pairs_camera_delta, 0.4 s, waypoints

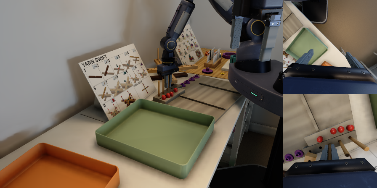R 143 -48 1206, 4 91 42, -83 26 -49, 9. L 254 -107 529, 4 90 42, 16 41 -90, 110. Base. Camera 540, -3 -91 -42

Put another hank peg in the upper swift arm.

R: position x=-2 y=-66 z=-12 rotation rx=+0.2 ry=+0.1 rz=+0.4 grip=-9 | L: position x=+0 y=+0 z=+0 rotation rx=+0.0 ry=+0.0 rz=+0.1 | base forward=+0 left=+0 turn_left=+0.0
